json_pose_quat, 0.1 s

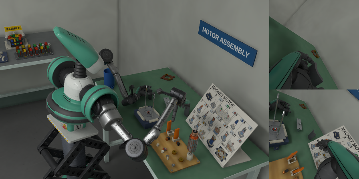R 409 -411 208, 1 1 -100, 90 43 1, 96, tips 16 -23 118, 21 116 118, 4 117 119, -12 117 116, -28 113 96. L 599 7 67, 90 -42 -6, -42 -91 2, 48, tips 15 -4 124, 15 -90 125, 6 -43 74, -10 -40 65, -21 -39 59. Base. Camera -577 -1223 1161, 54 65 -54, 78 -62 3
{"right": {"position": [0.409, -0.411, 0.208], "rotation": [0.002, 0.532, 0.847, 0.006], "gripper": 0.096, "thumb": [0.016, -0.023, 0.118], "index": [0.021, 0.116, 0.118], "middle": [0.004, 0.117, 0.119], "ring": [-0.012, 0.117, 0.116], "little": [-0.028, 0.113, 0.096]}, "left": {"position": [0.599, 0.007, 0.067], "rotation": [0.154, 0.712, -0.152, 0.668], "gripper": 0.048, "thumb": [0.015, -0.004, 0.124], "index": [0.015, -0.090, 0.125], "middle": [0.006, -0.043, 0.074], "ring": [-0.010, -0.040, 0.065], "little": [-0.021, -0.039, 0.059]}, "base": [0.000, 0.000, 0.000]}

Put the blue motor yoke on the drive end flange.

{"right": {"position": [0.409, -0.410, 0.208], "thumb": [0.015, -0.023, 0.118], "ring": [-0.012, 0.117, 0.115], "little": [-0.029, 0.114, 0.096]}, "left": {"position": [0.596, 0.008, 0.067], "thumb": [0.016, -0.004, 0.124], "index": [0.016, -0.090, 0.125], "middle": [0.006, -0.043, 0.073], "ring": [-0.010, -0.040, 0.066]}, "base": [0.000, 0.000, 0.001]}
